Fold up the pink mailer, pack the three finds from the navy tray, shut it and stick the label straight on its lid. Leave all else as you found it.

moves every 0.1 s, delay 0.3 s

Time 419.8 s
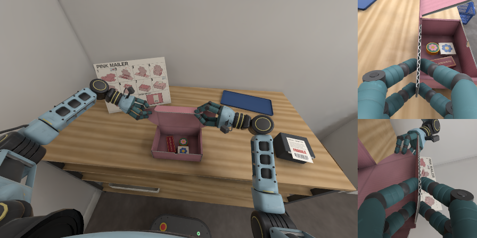C548 R525592342409502542501400505000t519496629i519508631m481505630r481493631e569617248 L468607357582558494494498400000t519507630i519495630m481493629r481506629e399573288 E508548

R502519509552501495500
R502515509544501496500
R502509506528501498500
hold
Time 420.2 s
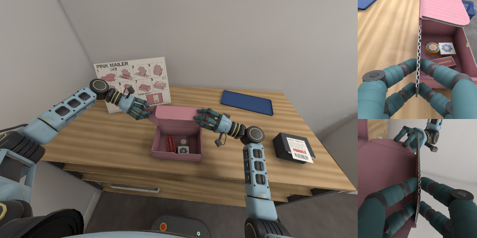C548 R525597343409485538496410456000t518496629i519508631m481505630r481493631e564617248 L468607357581558494494498400000t519507630i519495630m481493629r481506629e399573288 E508548

hold
hold
hold
hold
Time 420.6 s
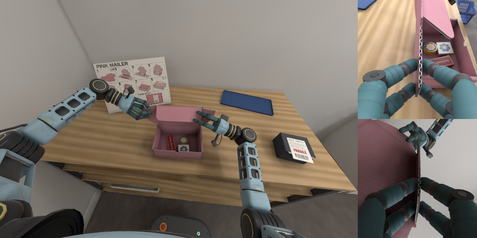C548 R526600345409476533494428431000t518496629i519508631m481505630r481493631e564616251 L468607357581558495494499400000t519507630i519495630m481493630r481506629e398573287 E508548

Rt500521486i500461468
L501498499
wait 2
R501495496484500501500t500511494i500477487m500481488r500522487
R501489493468500502500t500501500i500501500m500499500r500499500
R500484490454500504500t500498500i500502500m500502500r500498500
R501481489449501505500t500496500i500504500m500504500r500496500
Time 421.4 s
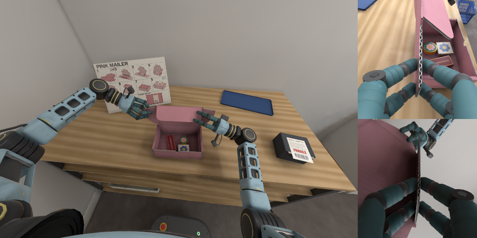C548 R526600345409477533494426433000t519495629i519508631m481505630r481493631e564616251 L468606357581558495494499400000t519507630i519495630m481493629r481506629e398573287 E508548

R503480491447501505500t500489500i500509499m500511499r500490499e515501495
R506478493446500505500t500484501i500514499m500517500r500486500e518497505
R517477492448500505500i500514499m500514500e523494512
R528476491450501505500t500492501m500508500r500493500e529491517
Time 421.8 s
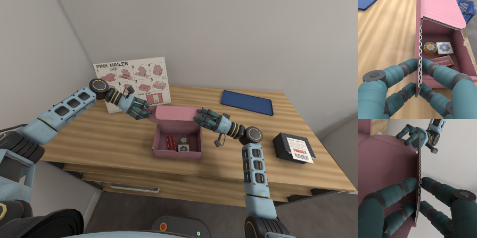C548 R526595343409492541497404473003t519492629i519512631m481509631r481490631e568618246 L468606357581558495494499400000t519507630i519495630m481493629r481506629e398573287 E508548

R539481495450502502500i500502500m500502500e534486523
R544488503449504499500i500498500
R542499514448505497500
R539509522447506496500 Li500536471m500534474
